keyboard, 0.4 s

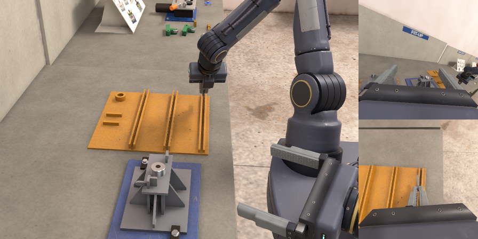R 90 660 1219, -5 87 50, 100 1 8, 5. L 131 413 485, -84 7 54, 50 -26 82, 110. Base. Camera 736, 1 54 84, 100 -2 0

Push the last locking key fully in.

R> a7 r35 s69 q17 x5 L> s1
